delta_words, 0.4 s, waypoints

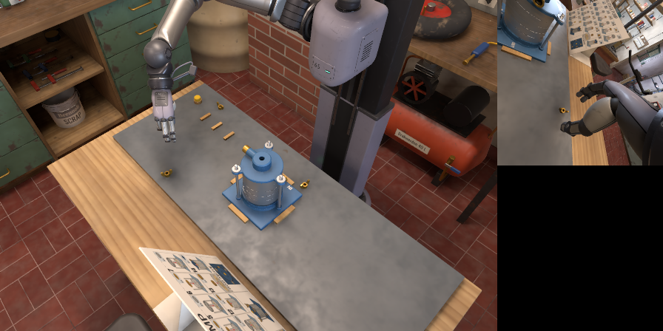R -232 743 724, -2 100 1, 5 1 -100, 54, tips 12 7 104, 20 74 105, 5 73 105, -8 34 55. Base. Camera 1755, -2 78 62, 100 3 0

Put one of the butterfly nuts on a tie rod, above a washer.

R left 36 down 79 near 41 tipnear 1 ccw 17 tipright 1 close 24t500512500i500484500m500488500r500500500 B500500500
